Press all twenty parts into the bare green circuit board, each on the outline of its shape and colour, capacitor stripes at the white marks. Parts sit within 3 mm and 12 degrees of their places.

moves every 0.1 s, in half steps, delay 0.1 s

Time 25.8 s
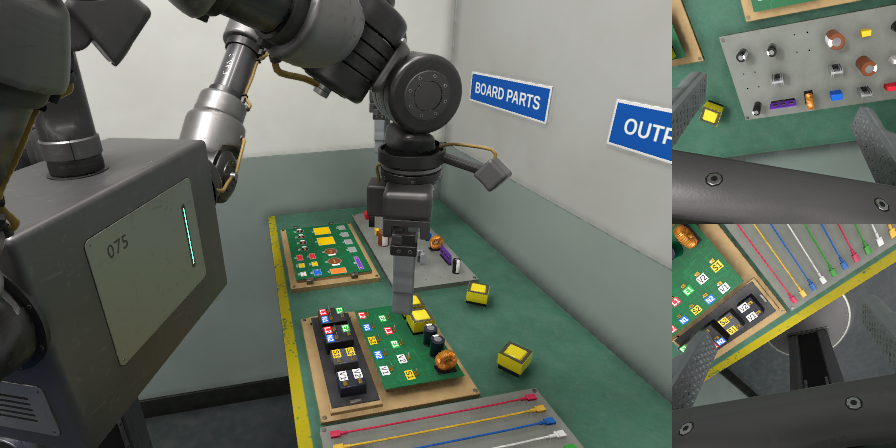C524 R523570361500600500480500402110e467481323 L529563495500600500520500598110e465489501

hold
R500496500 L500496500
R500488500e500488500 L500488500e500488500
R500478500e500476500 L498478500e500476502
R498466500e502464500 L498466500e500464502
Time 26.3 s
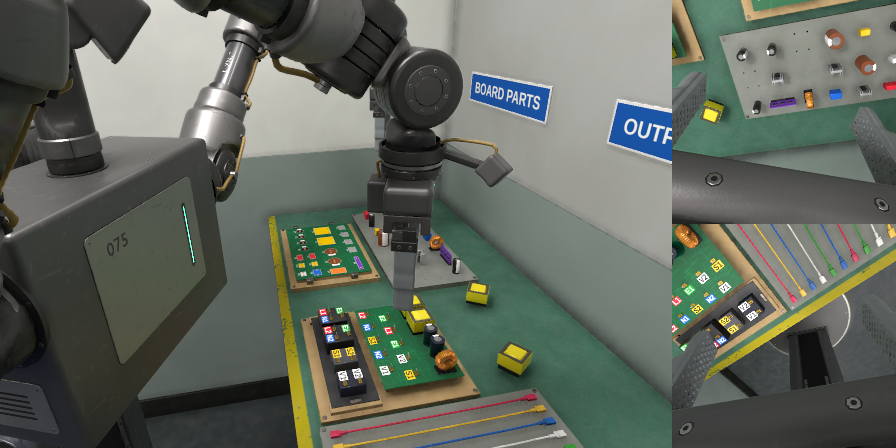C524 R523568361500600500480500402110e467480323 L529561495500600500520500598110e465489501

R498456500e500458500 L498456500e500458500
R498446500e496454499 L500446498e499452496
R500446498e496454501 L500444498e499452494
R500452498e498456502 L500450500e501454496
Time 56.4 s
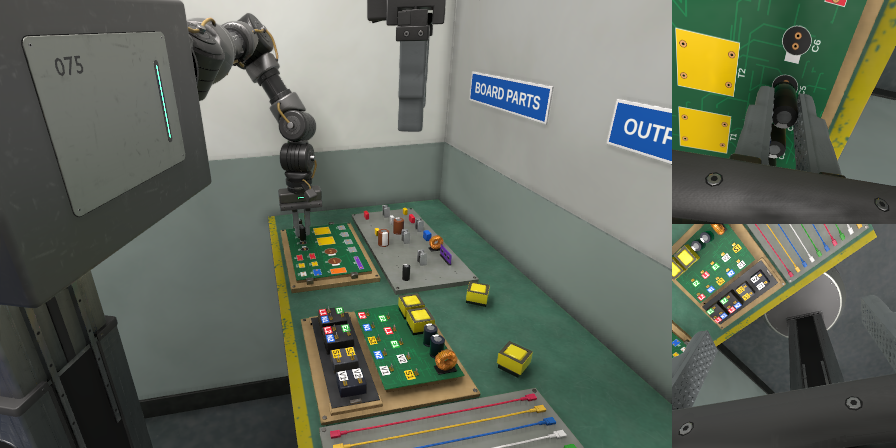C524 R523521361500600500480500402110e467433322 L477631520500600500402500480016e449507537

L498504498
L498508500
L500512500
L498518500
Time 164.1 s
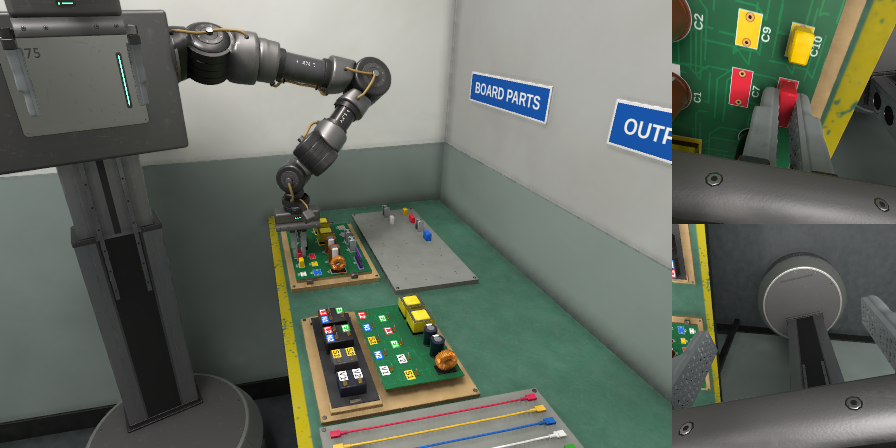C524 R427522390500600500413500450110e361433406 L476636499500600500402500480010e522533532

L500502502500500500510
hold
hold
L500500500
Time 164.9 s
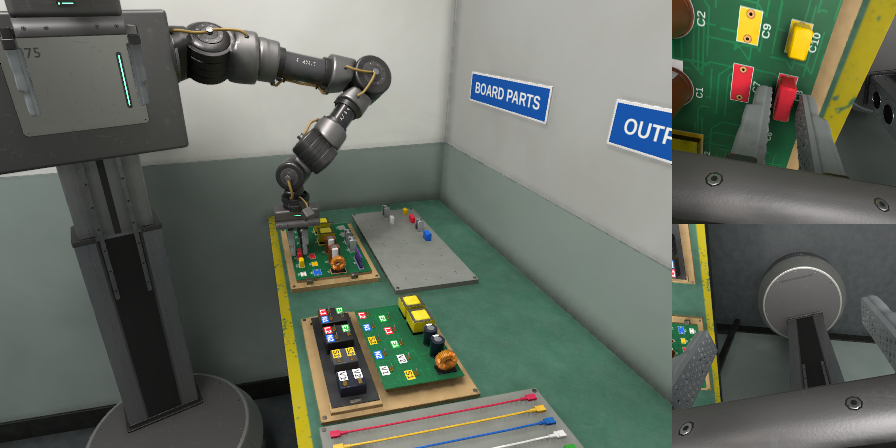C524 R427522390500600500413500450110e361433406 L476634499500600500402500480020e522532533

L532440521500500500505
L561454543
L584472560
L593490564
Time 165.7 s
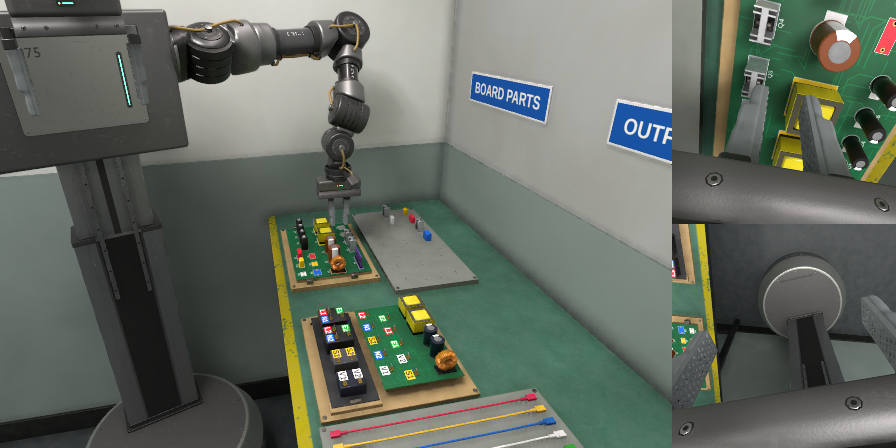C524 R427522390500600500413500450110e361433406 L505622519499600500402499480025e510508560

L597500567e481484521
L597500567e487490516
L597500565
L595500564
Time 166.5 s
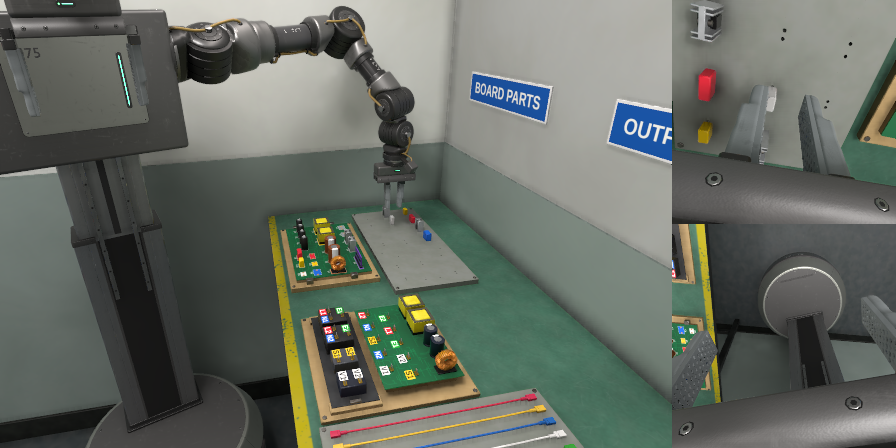C524 R427522390500600500413500450110e361433406 L545622547499600499402499480025e507505564

L572528549502500498500
L549540532
L527542518
L511532508
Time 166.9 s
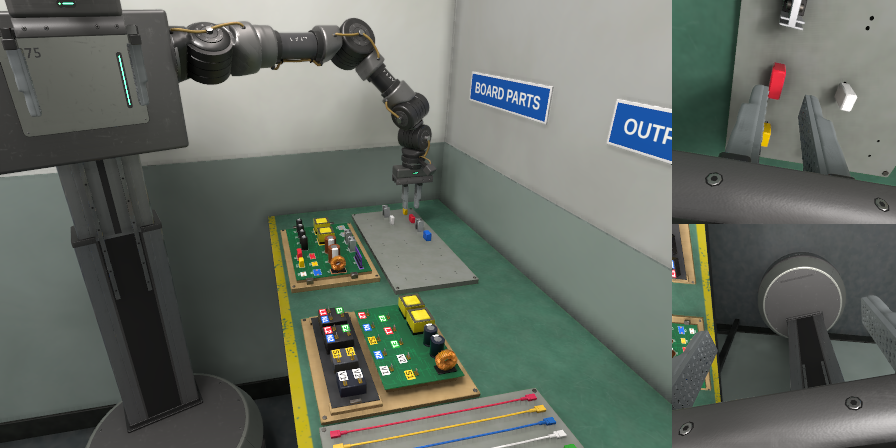C524 R427522390500600500413500450110e361433406 L558629556499600500402499481025e513512556

L502520502
hold
hold
hold
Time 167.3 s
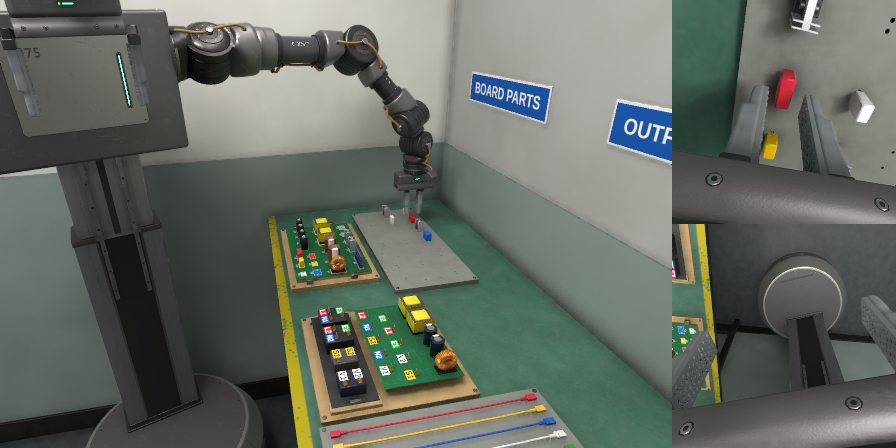C524 R427522390500600500413500450110e361433406 L558632557500600500402500480025e515515553

hold
L498508498
L498518498
L498524498
L500522500
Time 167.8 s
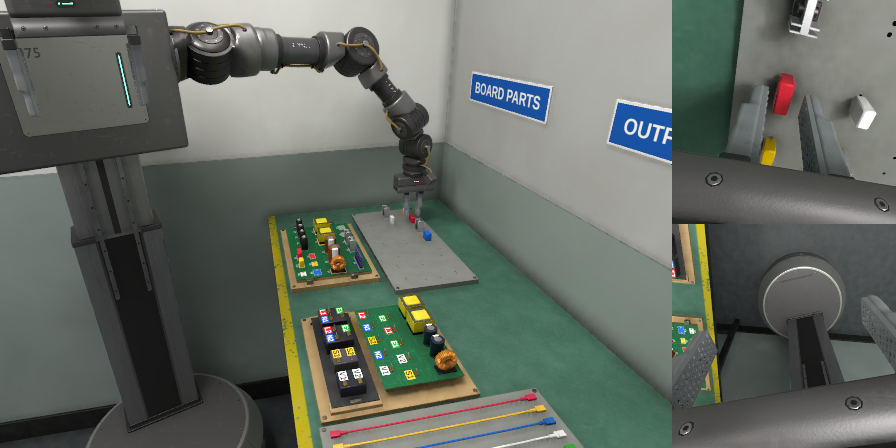C524 R427522390500600500413500450110e361433406 L558635556500600500402500480025e515516552

L500518500
L500512500
hold
hold
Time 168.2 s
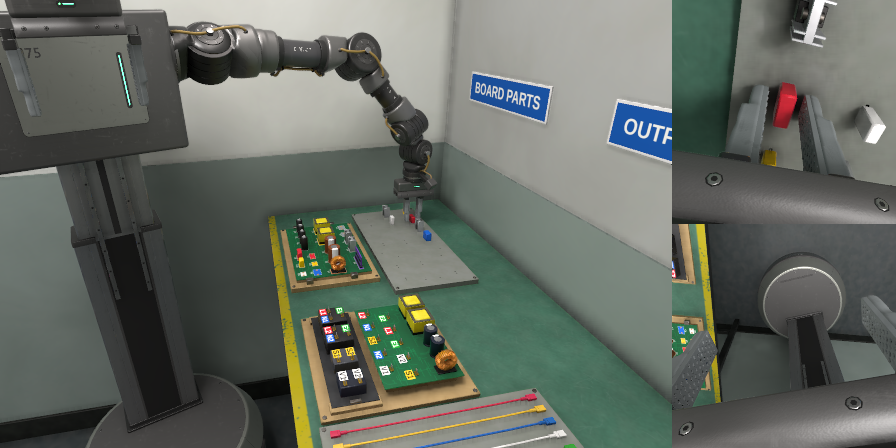C524 R427522390500600500413500450110e361433406 L559638556500600500402500480025e517519550

hold
L500498500500500500475
L500500500
hold
hold
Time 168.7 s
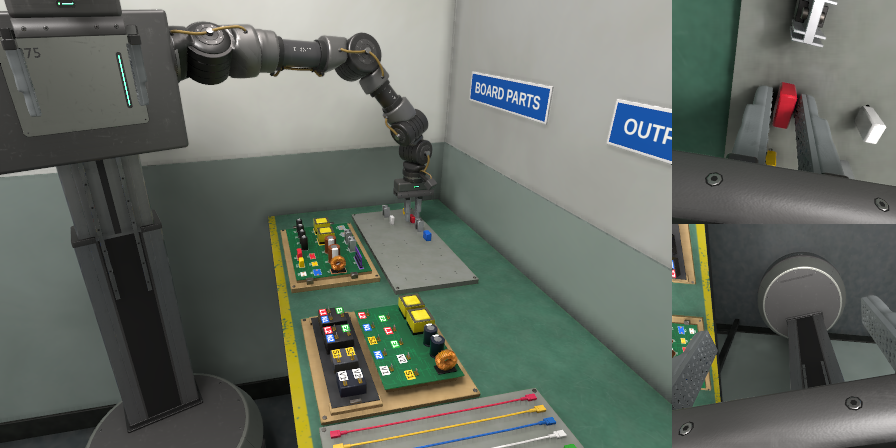C524 R427522390500600500413500450110e361433406 L559638556500600500402500480010e517519550

hold
hold
L498492500
L498482500
L495464497
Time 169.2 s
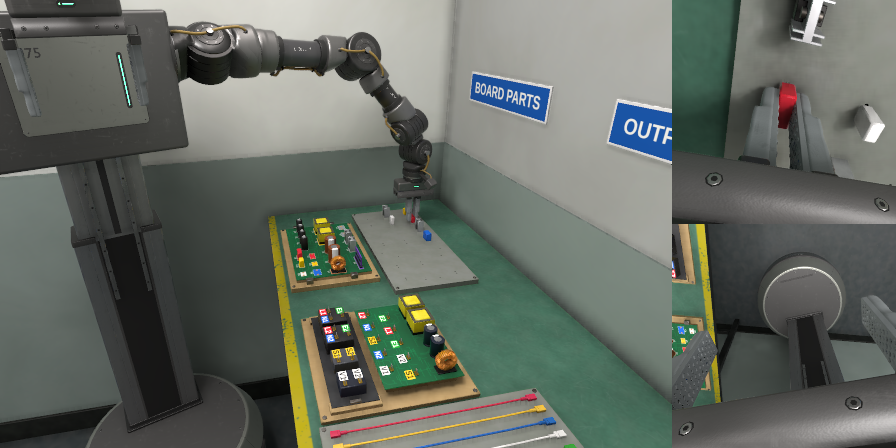C524 R427522390500600500413500450110e361433406 L558637556500600500402500480010e516519550

L487446491
L470432478e471452553
L445434460
L425444446
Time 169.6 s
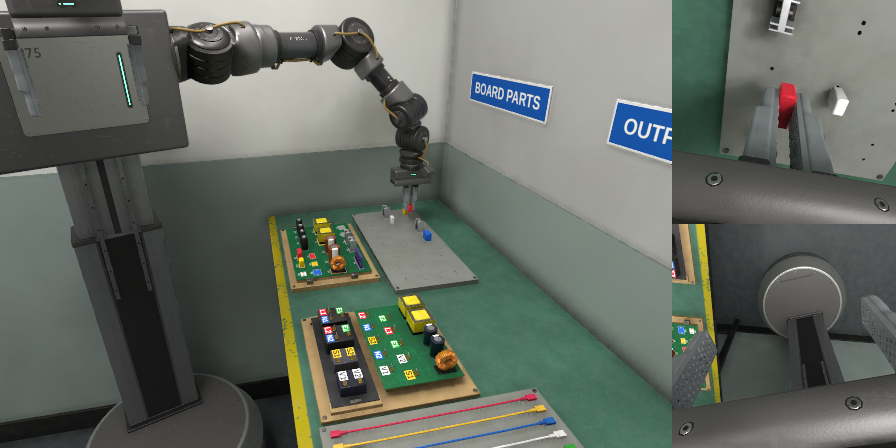C524 R427522390500600500413500450110e361433406 L553625551500600500402500480010e510509560

L414458440
L411474435
L410484433e481488521
L410490433e489496512
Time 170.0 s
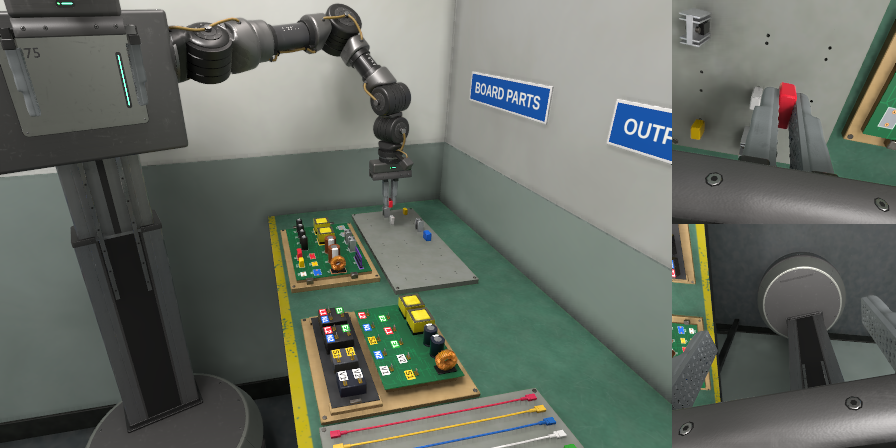C524 R427522390500600500413500450110e361433406 L537618540500600500402501481010e505503566

L408494432e497502504
L407496434e508506491
L407500434e513514486
L408502432
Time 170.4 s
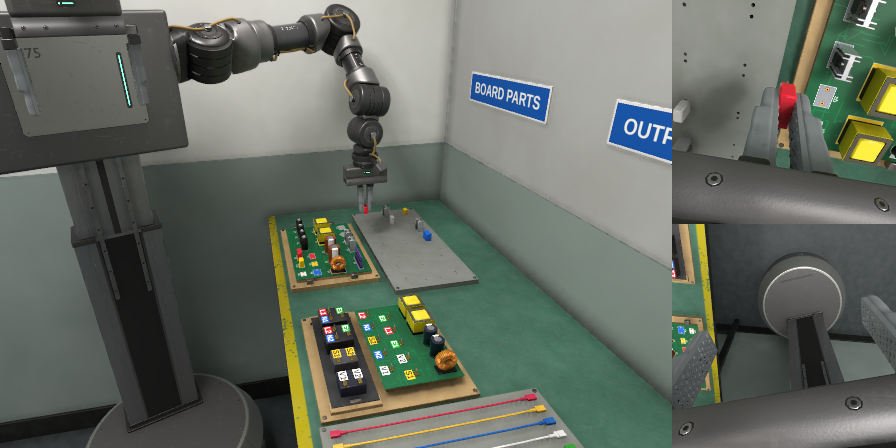C524 R427522390500600500413500450110e361433406 L516617524500600500402500480010e505504566

L408504432
L409506435
L409514435
L415526438
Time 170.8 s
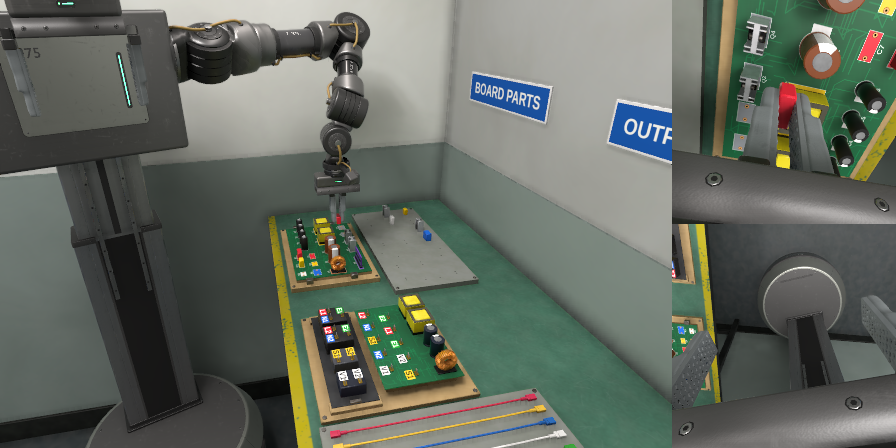C524 R427522390500600500413500450110e361433406 L500618512500600500402500480010e510508560

L424538444
L441548457
L462554474
L482548490
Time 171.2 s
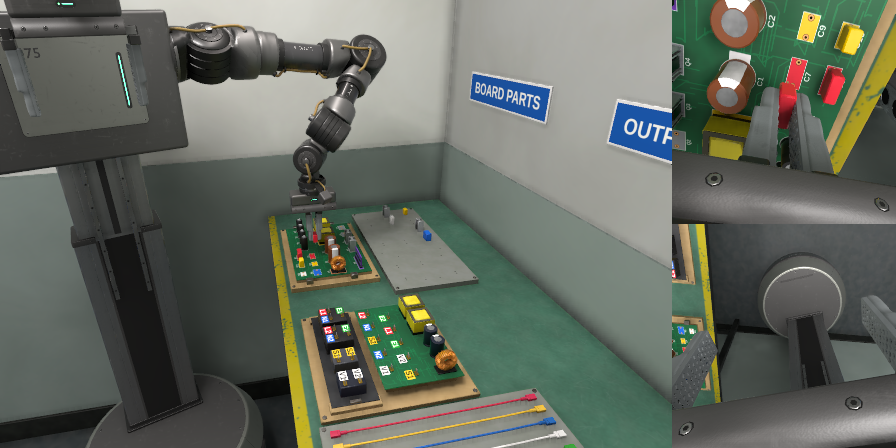C524 R427522389500600500413500450110e361433406 L486627501500600500402500480010e520521543

L494534499
L500516500
L500506500
hold
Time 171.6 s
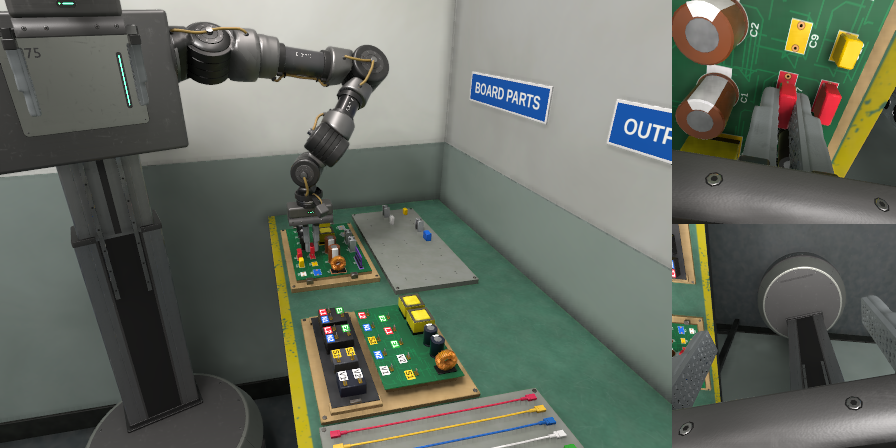C524 R427522390500600500413500450110e361433406 L485633501500600500402500480010e521527539

hold
R498500500
L500500500
hold
R500500500 L500500502
hold
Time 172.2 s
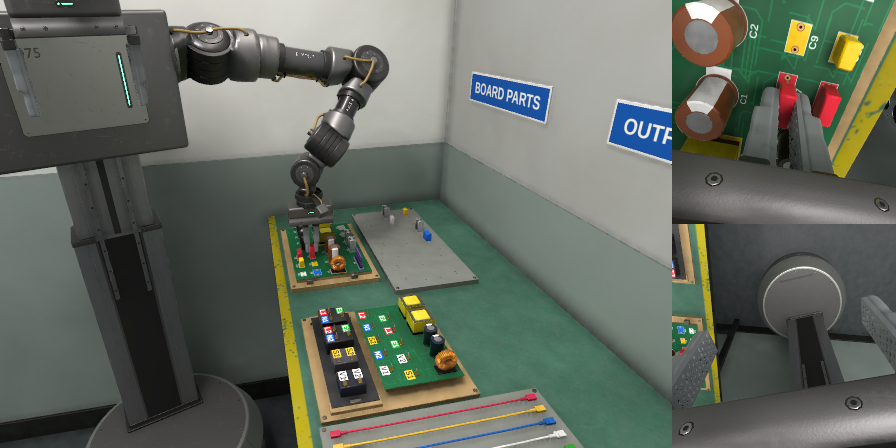C524 R427522390500600500413500450110e361433406 L485633500500600500402500480010e521527538

hold
hold
L498502498
L499504496
L500508498
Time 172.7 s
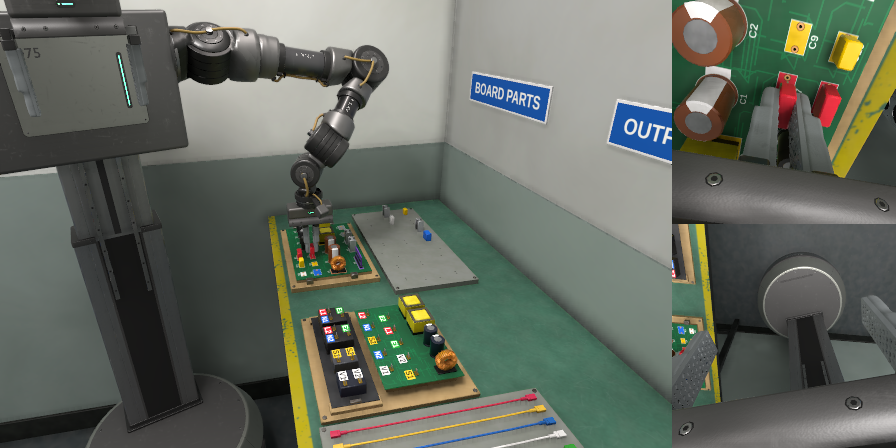C524 R427522390500600500413500450110e361433406 L484633500500600500402500480010e521527538

L500512500
L498518500
L498526500
L498532500
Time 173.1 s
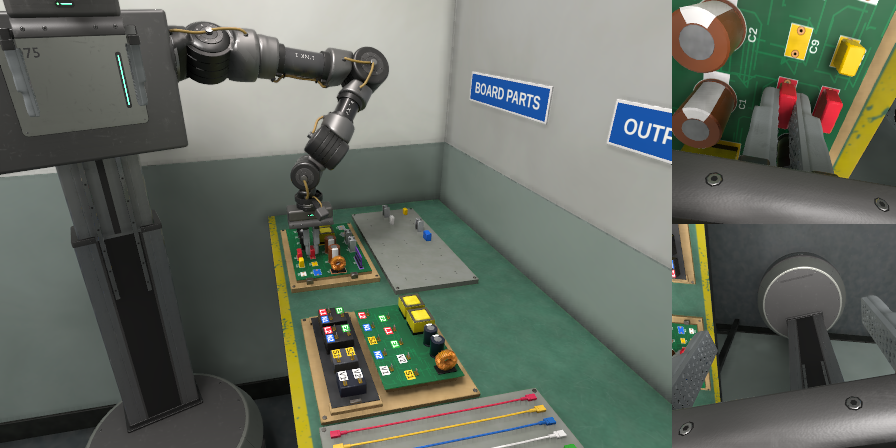C524 R426522390500600500413500450110e361433406 L485635500501600500402501480010e521528538

L498536500
L498536500
L504502499500500500500
hold
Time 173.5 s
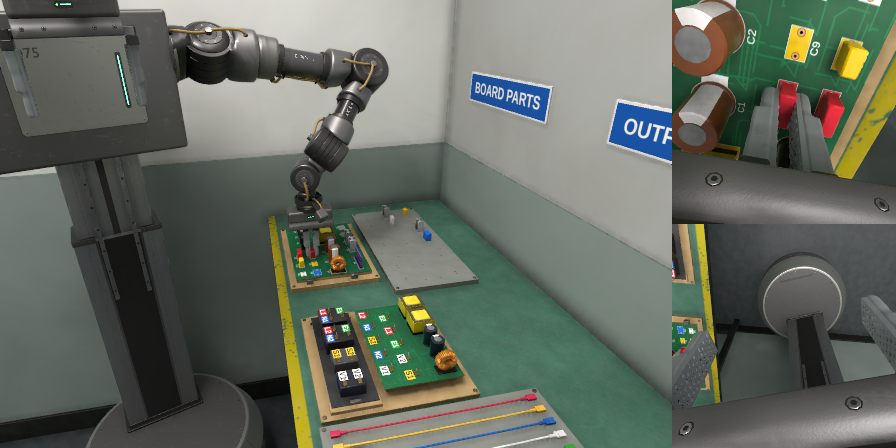C524 R426522390500600500413500450110e361433406 L485636500501600500402501480010e521529537

hold
hold
hold
hold
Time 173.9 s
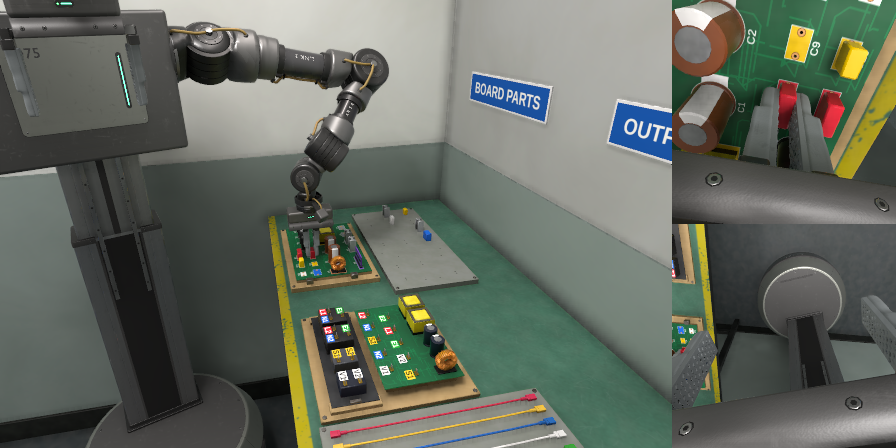C524 R427522390500600500413500450110e361433406 L485636500501600500402501481010e521529537

R502502500
hold
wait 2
L504502501500500498510
hold
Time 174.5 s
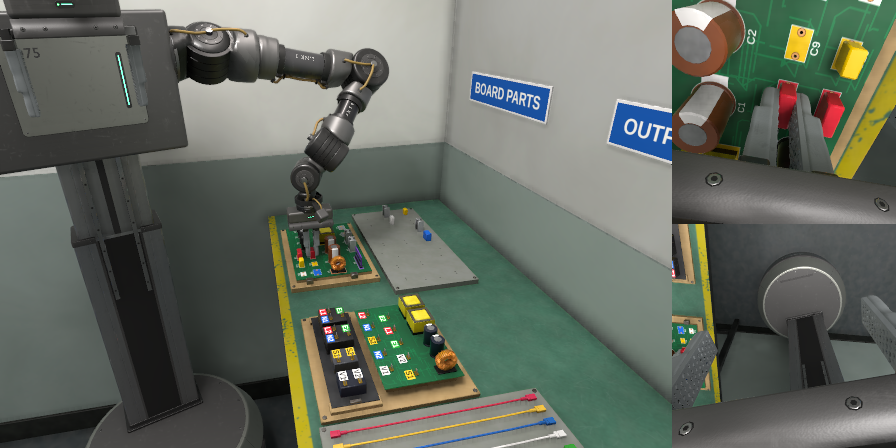C524 R427522390500600500413500450110e361433406 L485636500501600500402501481010e521529537

hold
hold
hold
L498490500
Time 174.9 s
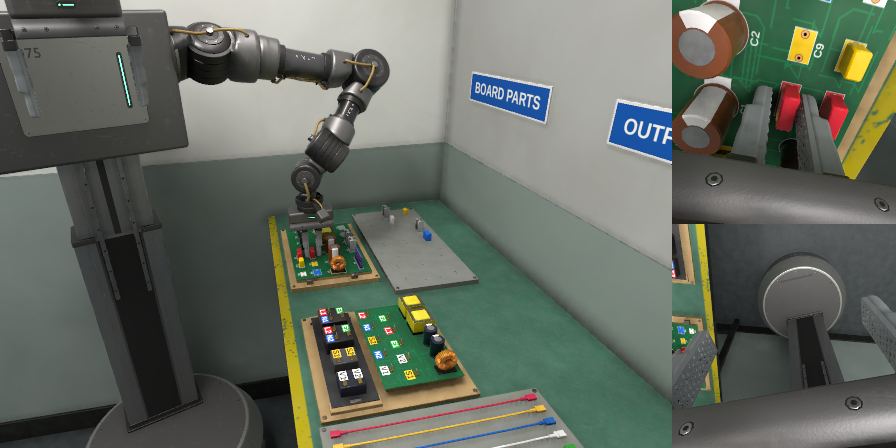C524 R427522390500600500413500450110e361433406 L485636500501600500402501481020e521529537

L500478500
L504458503
L509440508500500500505
L527436528
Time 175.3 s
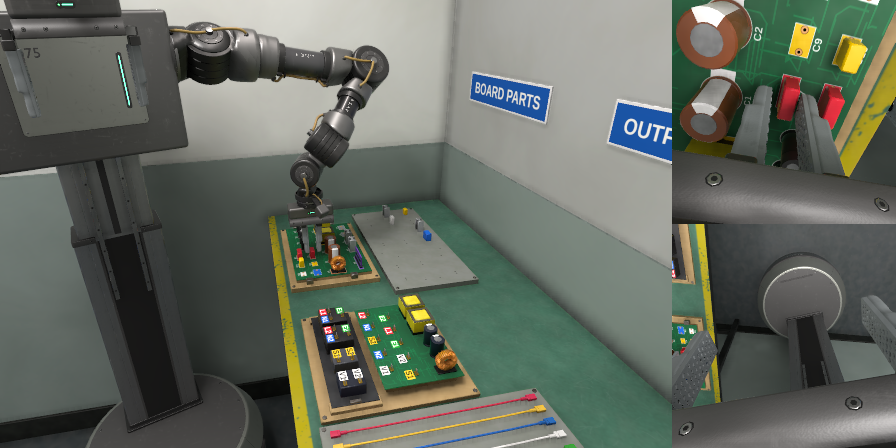C524 R427522390500600500413500450110e361433406 L485632500501600500402501481020e521526539

L549442549
L566462567
L575482574
L578494577
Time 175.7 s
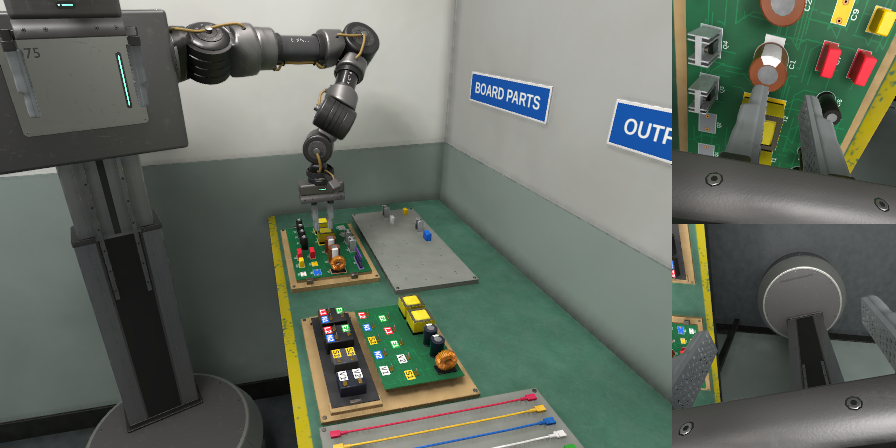C524 R427522390500600500413500450110e361433406 L494620509501600500402501481025e515512554

L580498578e455456558
L579500575e462468545
L578500577
L576500577500500500500
